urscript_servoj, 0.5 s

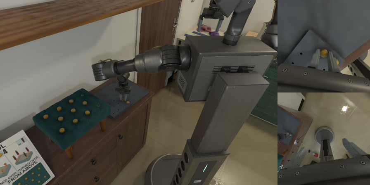R joints 159 8 -123 113 -40 55 -160, 381 -70 581, 0 0 -100, 0 -100 0, 110. L joints 39 61 -67 97 -69 -25 98, 388 444 39, 0 0 -100, -31 -95 0, 23. Torso joints 877. Base. Camera -652 525 970, 76 -14 -64, -14 -99 6
servoj([2.7779, 0.1453, -2.1387, 1.9772, -0.7060, 0.9599, -2.7905]) # right
rq_move(0) # right
servoj([0.6836, 1.0581, -1.1685, 1.6863, -1.2029, -0.4322, 1.7176]) # left
rq_move(201) # left
set_torso([0.877])
set_base([0.000, 0.000, 0.0000])

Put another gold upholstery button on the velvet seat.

servoj([2.7783, 0.1462, -2.1385, 1.9784, -0.7060, 0.9594, -2.7901]) # right
servoj([0.7039, 1.0754, -1.1578, 1.7284, -1.2449, -0.4244, 1.7563]) # left
rq_move(255) # left
set_base([0.000, 0.000, -0.0002])
